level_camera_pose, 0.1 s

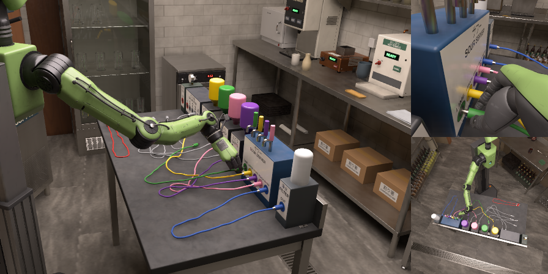R 158 768 1371, 46 87 17, 33 0 -94, 3, tips 14 34 125, 16 59 126, 6 45 63, -11 44 56. Base. Camera 845, 2 42 91, 100 -4 0
R540692593546587517533500406003t500500500i500500500m500500500r500500500 B500500500

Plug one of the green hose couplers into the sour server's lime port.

R540692593546587517534500406000t503518494i503482493
